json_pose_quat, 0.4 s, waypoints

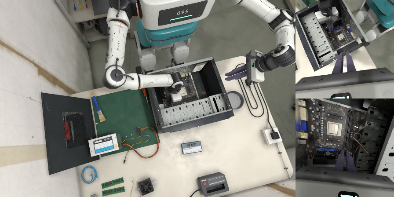R 426 -69 764, 19 0 -98, 98 0 19, 9. L 415 201 981, -13 -35 -93, -94 34 0, 12. Base. Camera 609 -259 1802, -22 5 -97, 24 97 -1
{"right": {"position": [0.426, -0.069, 0.764], "rotation": [0.067, 0.704, 0.704, 0.069], "gripper": 0.009}, "left": {"position": [0.415, 0.201, 0.981], "rotation": [0.156, 0.564, -0.803, 0.110], "gripper": 0.012}, "base": [0.000, 0.000, 0.000]}

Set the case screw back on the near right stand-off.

{"right": {"position": [0.407, -0.076, 0.830], "rotation": [0.055, 0.702, 0.706, 0.078], "gripper": 0.010}}
